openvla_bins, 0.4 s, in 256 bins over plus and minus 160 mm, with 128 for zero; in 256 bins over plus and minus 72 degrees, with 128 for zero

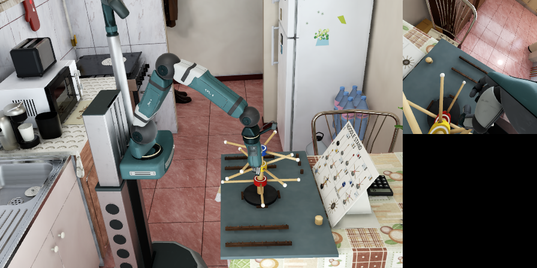R 231 124 1630, 26 40 88, -12 92 -38, 11, tips 17 28 106, 17 66 107, 7 44 74. Base. Camera 1192, -8 -87 -50

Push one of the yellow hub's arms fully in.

166 153 143 136 174 158 31 128 128 128 128 128 128 128 128 128 128 128 128
